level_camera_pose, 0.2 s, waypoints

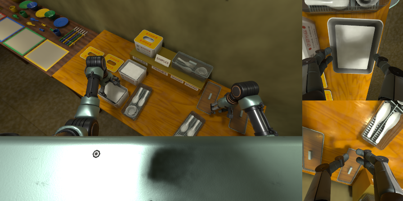R 373 692 253, 0 100 -1, -100 0 10, 16, tips 0 -18 145, 12 16 147, -12 16 147. L -252 718 411, 2 100 0, -54 1 -84, 102, tips 0 60 145, 12 -58 147, -12 -58 147. Base. Head 0 65. Camera 834, 0 91 42, 100 0 0
R593673313500600499400500510016t500500500i500500500m500500500 L437679353502600500446501416102t500500500i500500500m500500500 B500500500 E500500

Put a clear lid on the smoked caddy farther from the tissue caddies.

R603676314499600500401499515026t500495500i500505500m500505500 L436674351502600500446501416102
